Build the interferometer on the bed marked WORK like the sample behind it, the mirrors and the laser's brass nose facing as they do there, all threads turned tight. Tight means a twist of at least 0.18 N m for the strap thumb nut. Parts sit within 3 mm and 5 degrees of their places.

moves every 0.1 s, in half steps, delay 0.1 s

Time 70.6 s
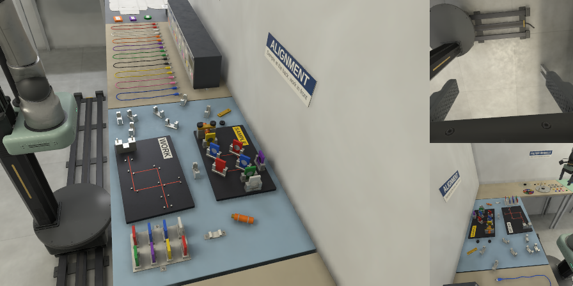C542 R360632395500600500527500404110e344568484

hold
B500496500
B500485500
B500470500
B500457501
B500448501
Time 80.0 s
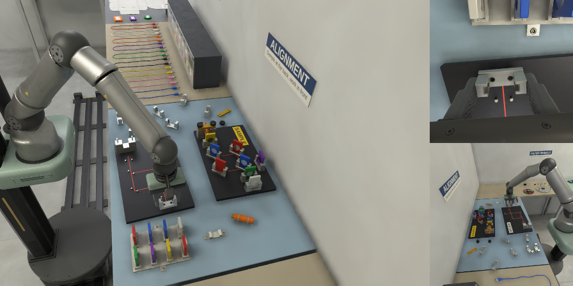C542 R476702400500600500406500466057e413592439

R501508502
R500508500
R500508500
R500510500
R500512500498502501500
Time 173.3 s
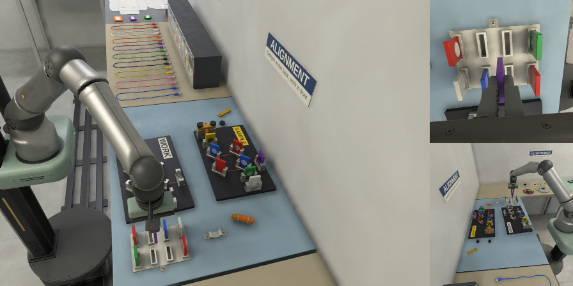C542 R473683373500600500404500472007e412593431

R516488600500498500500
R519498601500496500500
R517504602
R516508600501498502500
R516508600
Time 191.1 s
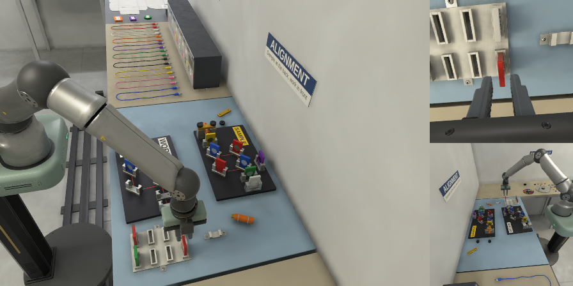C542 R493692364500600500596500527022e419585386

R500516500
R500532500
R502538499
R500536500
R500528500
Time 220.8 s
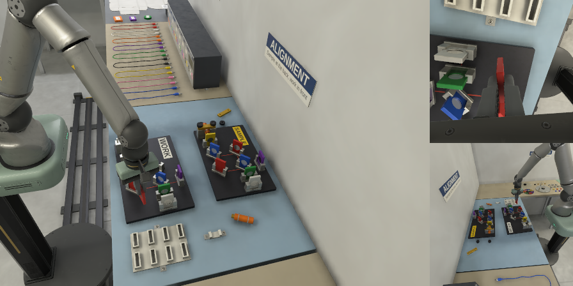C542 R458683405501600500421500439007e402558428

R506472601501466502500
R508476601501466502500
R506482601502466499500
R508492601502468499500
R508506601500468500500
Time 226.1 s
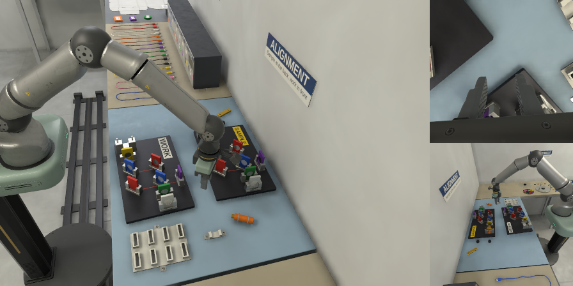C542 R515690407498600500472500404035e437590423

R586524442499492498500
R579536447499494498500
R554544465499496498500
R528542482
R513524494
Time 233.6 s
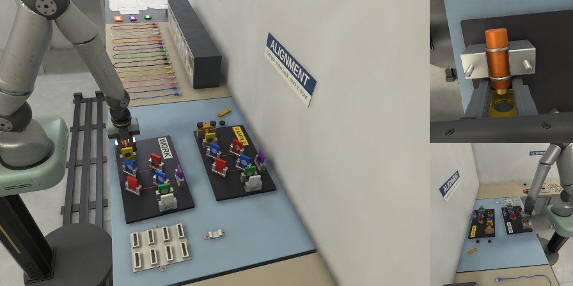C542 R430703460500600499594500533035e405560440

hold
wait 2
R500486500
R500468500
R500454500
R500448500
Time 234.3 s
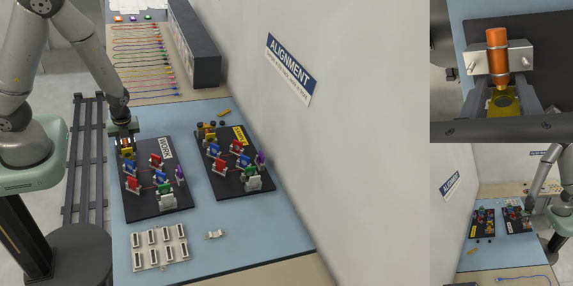C542 R430698460500600499594500533035e399556437

R500452500
R500464500
R501482502
R501494502
hold
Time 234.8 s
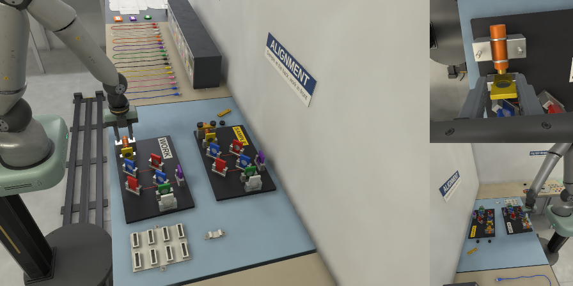C542 R430689461500600499594500533035e391553434

hold
B500501500
B501507500
B501519500
B499532500
B500543501
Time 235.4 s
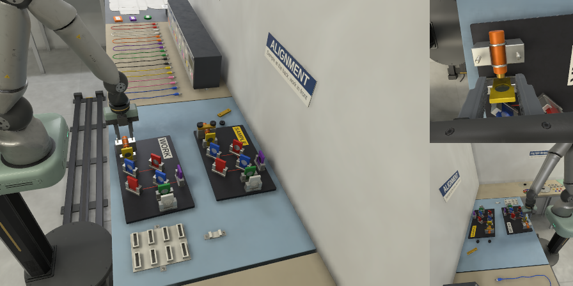C542 R429689466500600499594500533035e389553441

B501552501
B500558501
B500561500
B500560500
B501556501
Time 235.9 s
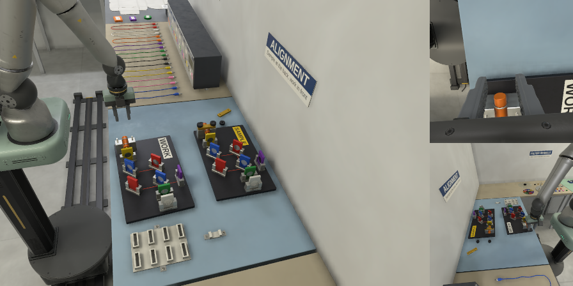C542 R419689499500600499594500533035e380553472

R499500498 B501549501
B500539500
B500528500
B500515500
hold
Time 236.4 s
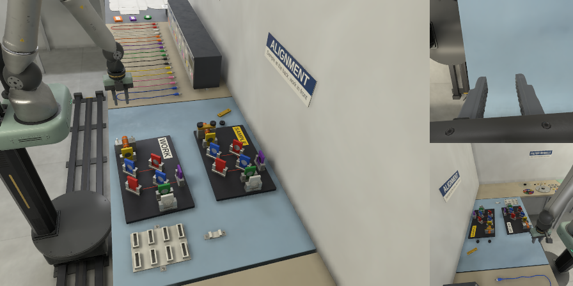C542 R414689518500600499594500534035e375553491

hold
hold
hold
hold
hold
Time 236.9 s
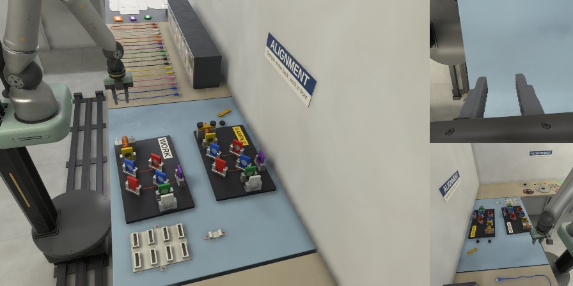C542 R414689517500600499594500534035e375553491

R527502506500502500500
R557504513503508501500
R580506518505518503500
R593506520509526501500
R600506522511530501500
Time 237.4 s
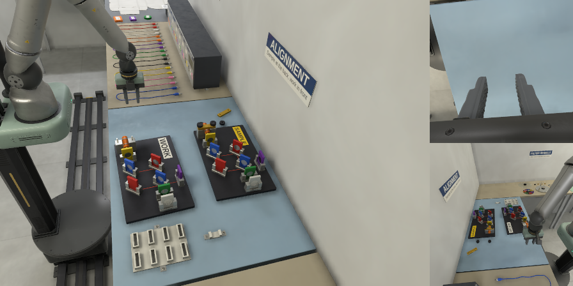C542 R431690521499600503598501521035e387558490

R600506522511532501500
R596506524511532501500
R596506524510532499500
R600506522510532499500
R598506525512532498500
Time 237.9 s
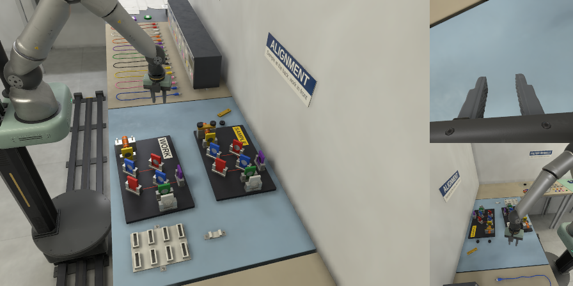C542 R461692528501599514599501487035e403569489

R598506525511532496500
R600506522510532497500
R600506522510532497500
R600506522511532494500
R600506522510532492500
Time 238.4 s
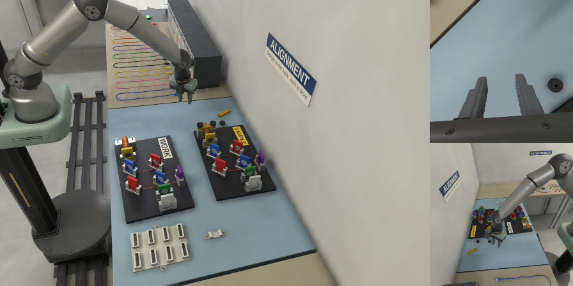C542 R489693534510597522590501457035e415582491

R600506522510532492500
R602506522508532493500
R602504522508532493500
R602508522508530493500
R597514519508526493500
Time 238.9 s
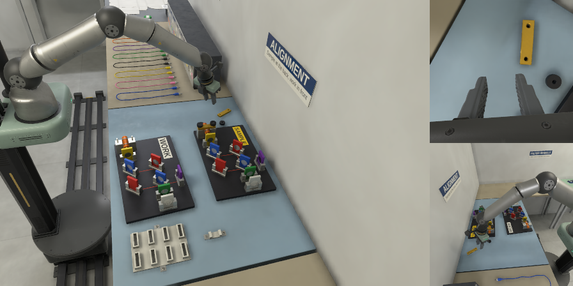C542 R515695539521594525575501434035e426599498

R575522516504516494500
R547524510
R523516505499502498500
hold
hold
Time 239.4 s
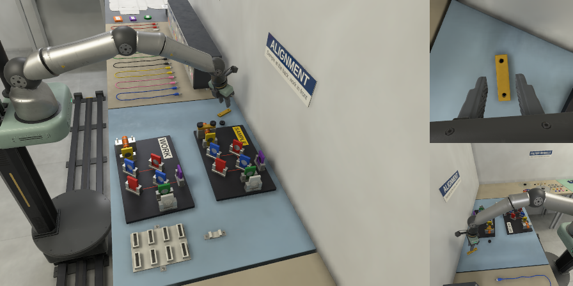C542 R527699542525594525570500429035e431612502

hold
hold
hold
R500520500
R503540501
R503548501
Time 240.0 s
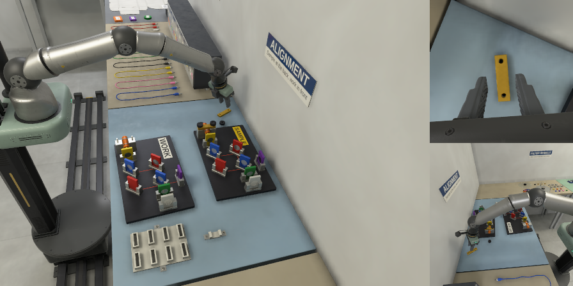C542 R527703542525594525570500429035e432615502

R500544500
R498534501
R498522501
R500508500
hold
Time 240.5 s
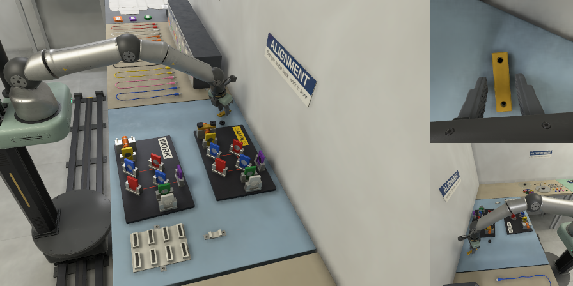C542 R527712542525594525570500429035e433619503

hold
R500502500500500500465
hold
R500500500
hold
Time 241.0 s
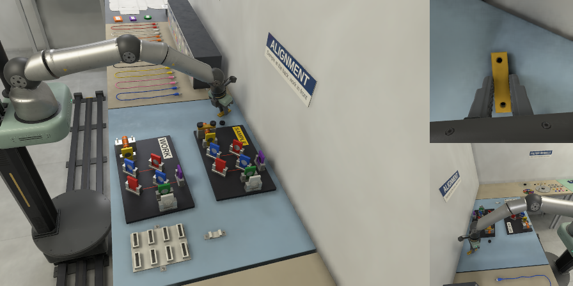C542 R527712542525594525570500429019e433620503

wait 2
R494476494500504500500
R482454485500510500500
R465450471500530500500
R451462459500550500500
R447472452500558500500
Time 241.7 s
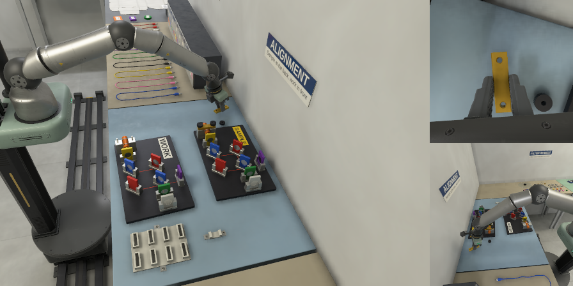C542 R520702536531593519552500415019e427602503

R449480452500562500500
R449486453501562502500
R448486456499562503500
R448488456498562501500
R448490456498562501500
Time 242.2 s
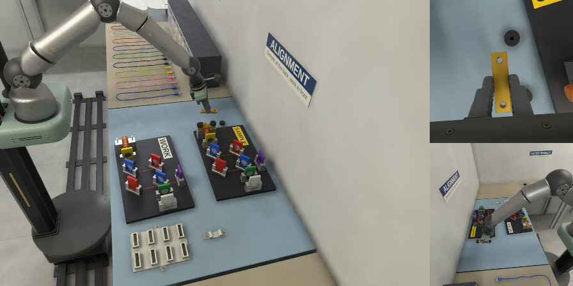C542 R505698523536593499495501400019e414586516

R447490454498562501500
R447488454500562500500
R443488455500562500500
R443488455499562503500
R444490457499562503500
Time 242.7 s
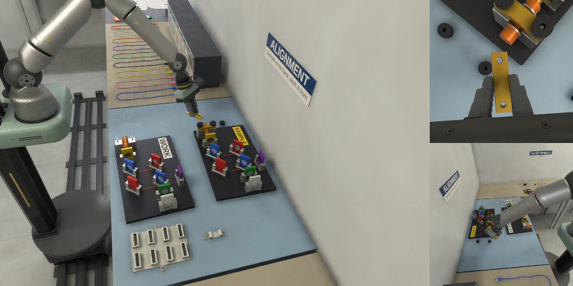C542 R489694510529593479439501421019e403582529

R444492457498562501500
R444490457500562500500
R444488457500562500500
R442488458498562501500
R440490458499562503500
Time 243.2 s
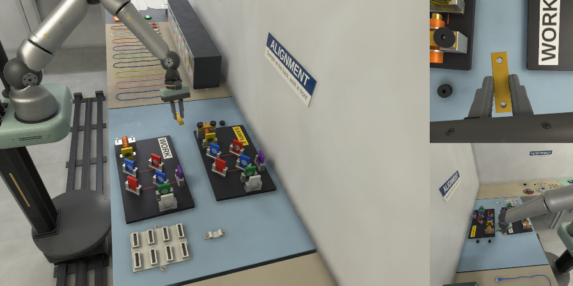C542 R472691497509593466403501475019e397583538

R443490460501562502500
R443490460500562500500
R441488460500562500500
R441488460500562500500e499506509
R443490462500562500500e502508506
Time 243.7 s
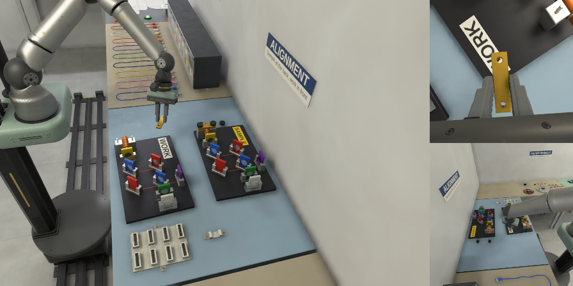C542 R457688487490594466404501529019e395583541

R444490463499562503500
R441488462501562502500
R441488462500562500500
R441490462500562500500
R444494463501560502500
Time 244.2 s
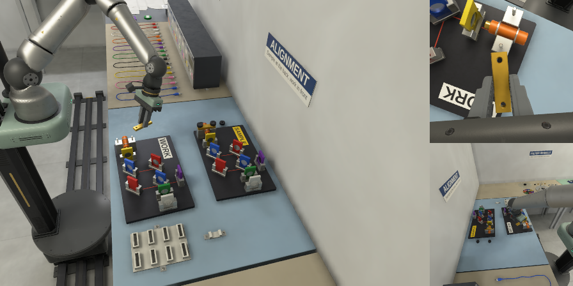C542 R439685475471594480443500582019e397583538

R441502460501552502500
R443510460498542501500
R459518471498524501500
R478524484500508500500
R489516493
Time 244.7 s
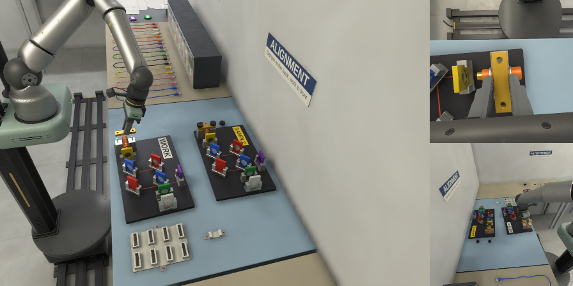C542 R428689468467593488467500594019e401584534

R497504499500500500500
R501500502
hold
hold
R500504500
R502508499500498500500
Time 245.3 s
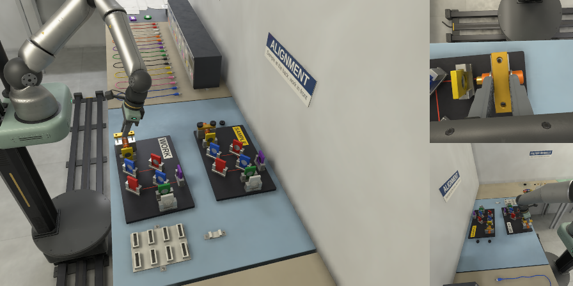C542 R427690468467594488467500594019e401584534

R502508499
R500508500
R500508500
R500508500
R500510500
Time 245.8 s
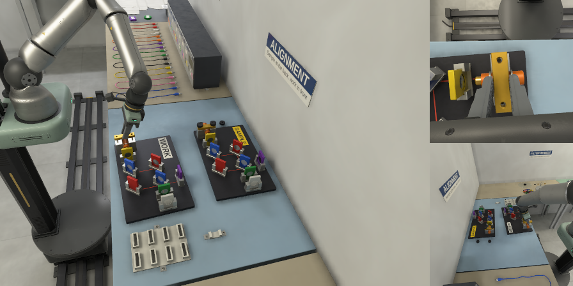C542 R428692468467593488466500594019e403585534

R501512502
R501508502
R501508502
R501510502
R501508502
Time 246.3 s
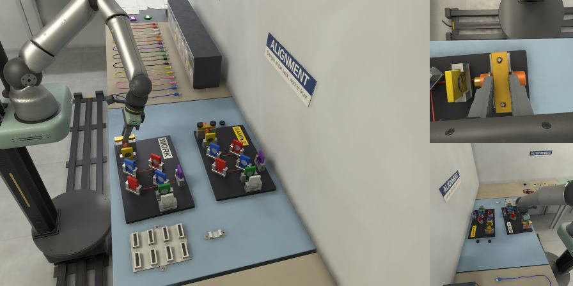C542 R427695468467593488466500594019e404587534

R501508502
R501508502
R501506502
hold
hold
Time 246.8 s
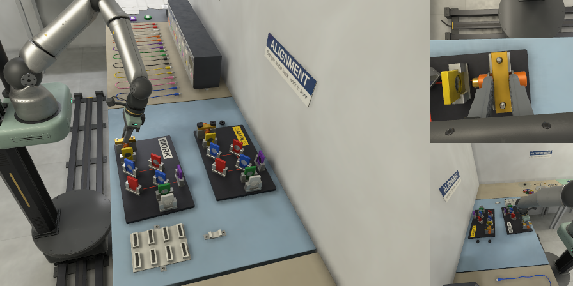C542 R427697468467593488466500594019e405587534

hold
hold
hold
R500500500
hold
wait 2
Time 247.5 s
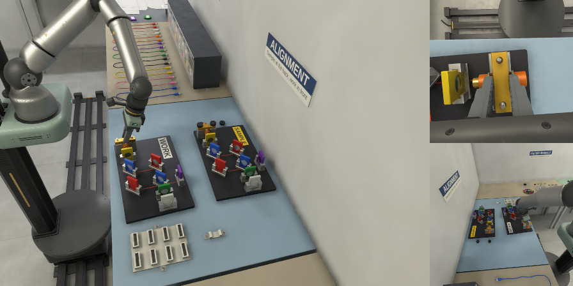C542 R427697468467593488466500594019e405587534

R500500500500500500514
hold
hold
hold
hold
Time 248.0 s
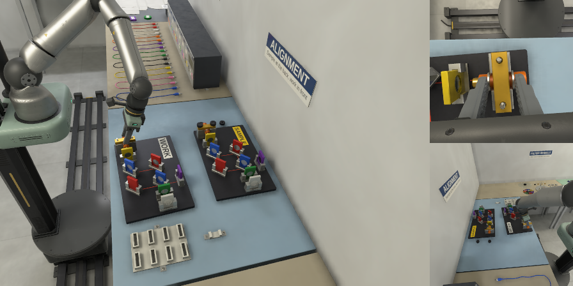C542 R427697468467593488466500594033e405587534

hold
hold
hold
R508476506499498498505
R521454512501492497500
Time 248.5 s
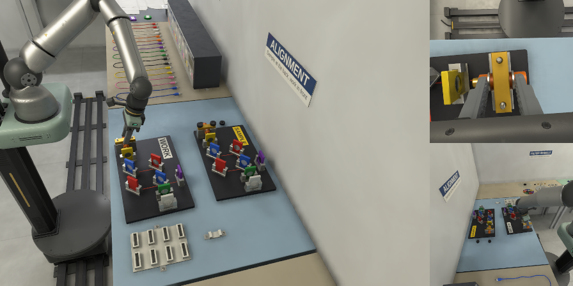C542 R428696468467593488466500594035e403586534

R543462528503474495500
R568482541504454492500
R577498549506444492500
R577506549508442491500
R577512549508442491500
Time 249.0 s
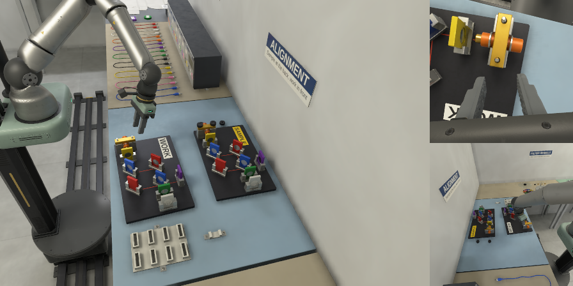C542 R444690477479596481435500576038e398582535

R577514549510442492500
R577514549511442494500
R575514549511444494500
R574514552511442494500
R573514550511442496500
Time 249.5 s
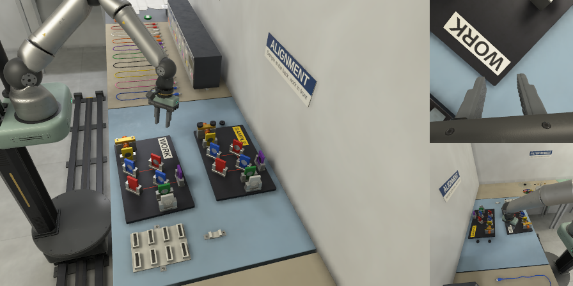C542 R465693491495598483404500529038e402583532

R573514550512444498500
R574514552513442500500
R572512552513442500500
R572514552513442502500e539534479
R572518552511444503500
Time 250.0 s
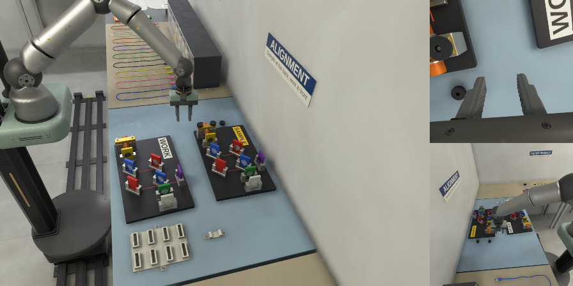C542 R488697507502600495406500467038e412590525

R567522550509450503500
R552526538505468503500
R535528524503486501500
R517518513
R506506504502500499500
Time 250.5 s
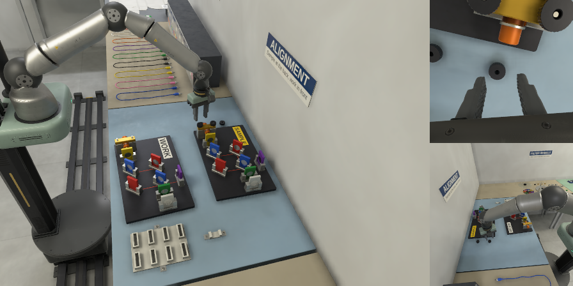C542 R500704516500600500417500444038e421602522

R500500500
hold
R500502500
R500514500
R500528500
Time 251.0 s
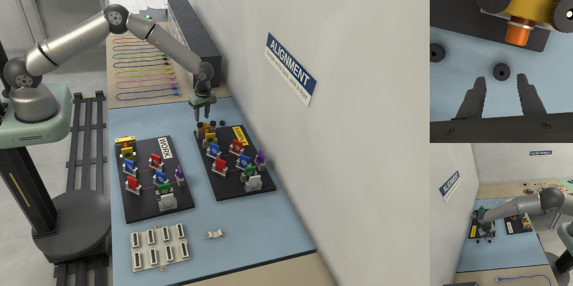C542 R500705516500600500417500444038e421602522

R500536500
R500534500
R500524500
R500516500
hold
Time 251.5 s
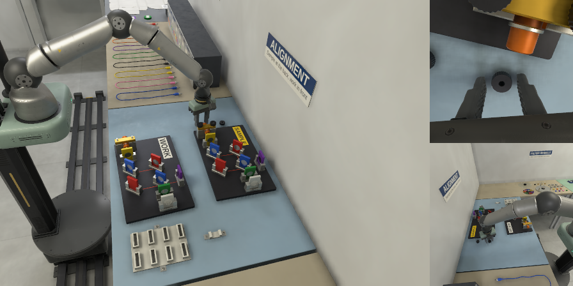C542 R500712516500600500417500444038e423607522

R500502500
hold
hold
R500500500500500500462
hold
hold
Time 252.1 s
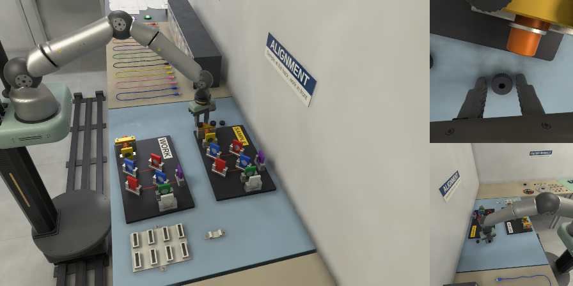C542 R500713516500600500417500444025e423607522

hold
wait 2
R489480493500496500500
R475460483500488500500
R453456467500470500500
R434464452500454500500
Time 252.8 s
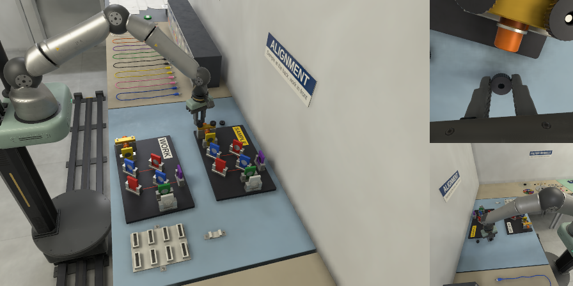C542 R493706511501600500428501431025e419597520

R423468443500444500500
R419472444499440503500
R419476444499440503500
R421476444500440500500
R420474442500440500500
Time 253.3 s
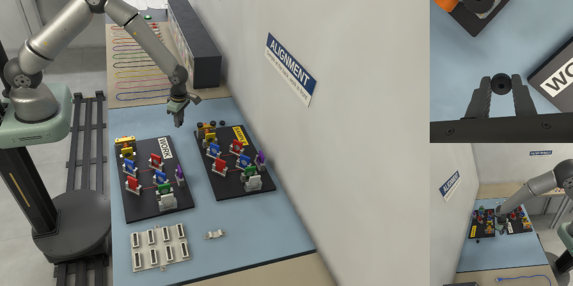C542 R472699497501600500472501404025e408576507

R420474442499440503500
R421476444499440503500
R421476444500440500500
R421476444500440500500
R423476443499442503500
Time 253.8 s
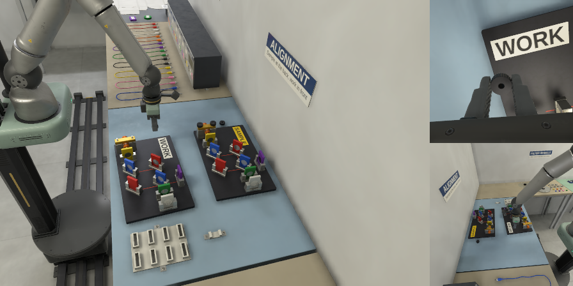C542 R450692481501600500529500404025e394562492

R428482448499450503500
R437490455501460502500
R455502466500478500500
R472512480
R487510492
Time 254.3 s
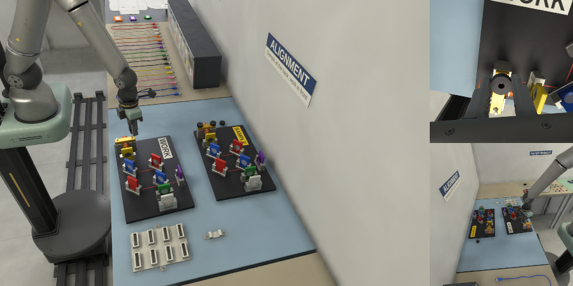C542 R435690470500600500556500417025e385557484

hold
hold
R502500499500498500500
hold
hold
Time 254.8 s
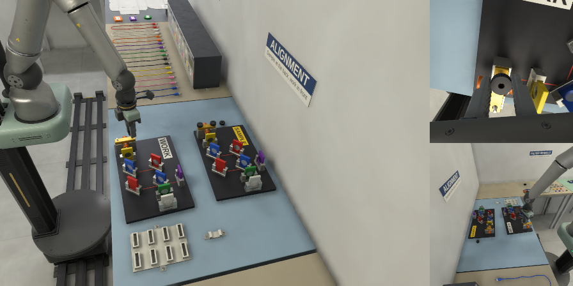C542 R434691470500600500557500418025e385557484

hold
R500504500
R500506500
R499508498
R499508498
R500508500
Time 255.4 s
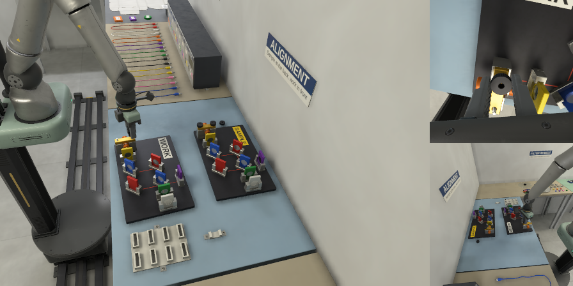C542 R434693470500600500557500418025e387558484

R500508500
R500508500
R500510500
hold
hold
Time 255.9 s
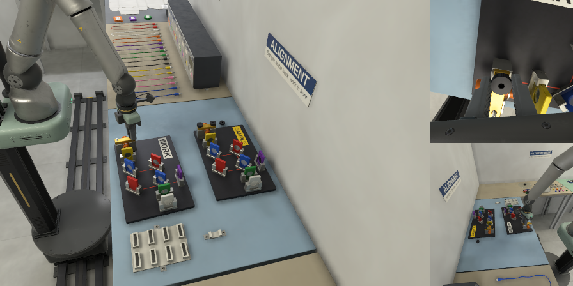C542 R434694470500600500557500418025e388559484

R500500500
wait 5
R502500499500544500500
R502500499500590500500
R502500499500604500500
R502500499500604500500
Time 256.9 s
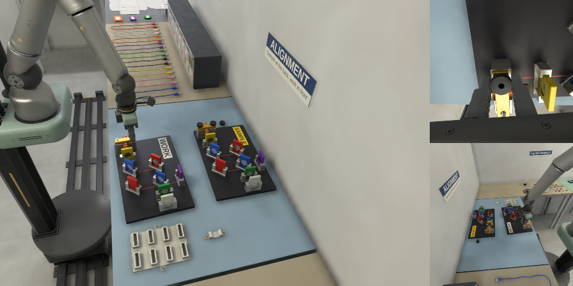C542 R434694470500600500517500401025e389559488

R502500499500604500500
R502500499500604500500
R502500499500604500500
R502500499500604500500
R502500499500604500500
